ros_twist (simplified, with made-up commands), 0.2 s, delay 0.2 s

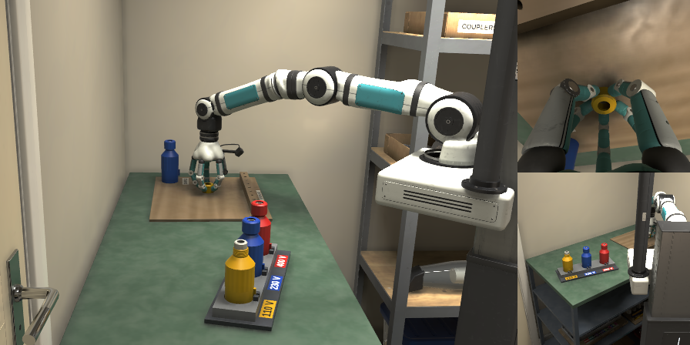R 807 1 33, 0 0 -100, 45 89 0, 33, tips 0 -24 146, 23 -8 145, 14 20 146, -14 20 146, -23 -8 145. Base. Camera -265 1391 581, 51 -81 -27, -84 -55 4

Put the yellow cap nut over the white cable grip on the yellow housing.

twist: {linear: {x: -0.126, y: 0.132, z: 0.089}, angular: {x: 0.01, y: 0.00, z: 0.54}}
gripper: {position: 0.018}
thumb: {thumb_x: 0.000, thumb_y: 0.000, thumb_z: 0.000}
index: {index_x: 0.000, index_y: 0.000, index_z: 0.000}
middle: {middle_x: 0.000, middle_y: 0.000, middle_z: 0.000}
ring: {ring_x: 0.000, ring_y: 0.000, ring_z: 0.000}
little: {little_x: 0.000, little_y: 0.000, little_z: 0.000}
cmd_vel: {linear: {x: 0.000, y: 0.000}, angular: {z: 0.00}}
